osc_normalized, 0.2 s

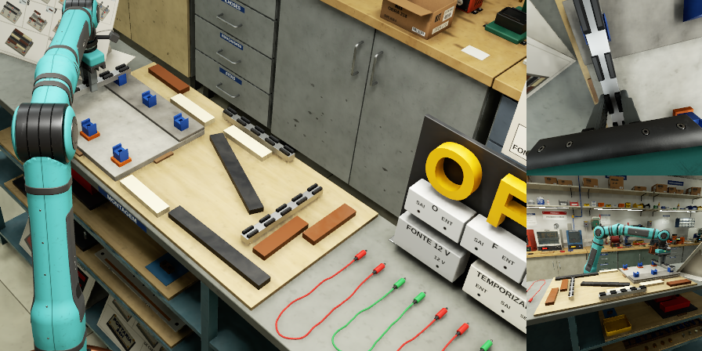R 513 617 936, 0 0 -100, 8 -100 0, 23. Camera -250 -962 2119, 51 55 -66, 77 -64 5

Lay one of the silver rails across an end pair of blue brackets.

[-0.003, 0.001, -0.002, -0.001, 0.006, -0.002, 0.30]
